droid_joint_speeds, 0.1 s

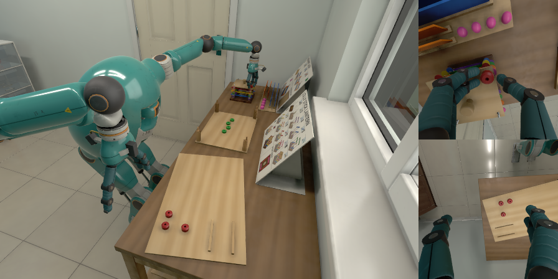R joints 116 122 -68 111 113 -104 -70, 365 -471 251, 0 0 -100, 0 100 0, 126, tips 0 -75 146, 12 74 147, -12 74 147. L joints 118 96 -102 54 -68 84 -127, 505 643 123, 1 0 -100, -31 -95 0, 29, tips 0 24 146, 12 -23 147, -12 -23 147. Torso joints 346. Base. Camera 673 -791 666, -24 79 -57, 95 31 3

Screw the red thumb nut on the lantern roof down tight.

[0.00, 0.00, 0.00, 0.00, 0.00, 0.00, 0.00, 0.00, 0.000, 0.000, 0.000, 0.000, 0.000, 0.000, 0.000, 0.000, 0.000, -0.02, 0.02, 0.02, 0.02, -0.02, 0.00, 1.76, 0.77, 0.000, 0.000, 0.000, 0.000, 0.000, 0.000, 0.000, 0.000, 0.000, 0.000, 0.000, 0.000, 0.00]
